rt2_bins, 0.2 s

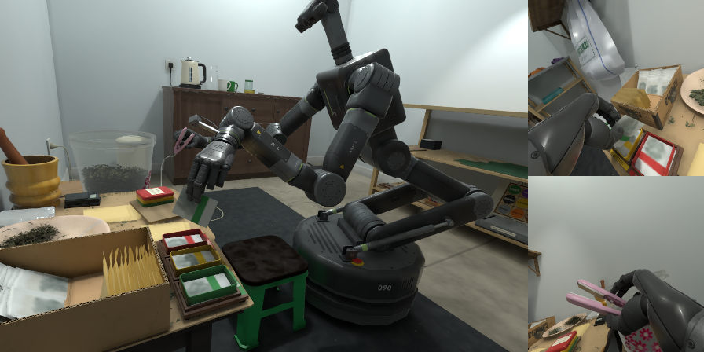R 752 -178 160, 27 94 -19, 78 -10 61, 35, tips 12 21 124, 24 71 125, 7 70 125, -10 41 61, -22 40 56. L 614 435 152, 25 25 -94, -18 -94 -30, 0, tips 16 -40 123, 23 -56 125, 7 -54 125, -10 -41 59, -21 -41 54. Base. Camera 538 1031 379, -11 -95 -28, -99 9 8

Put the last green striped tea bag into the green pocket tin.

0 128 128 128 128 128 128 202 128 128 128 128 128 128 128 128 128 128 128 128 128 128 128 123 148 128 128 139 154 255 128 128 128 128 128 128 128 128 128 128 128 128 128 128 128 128 128 128
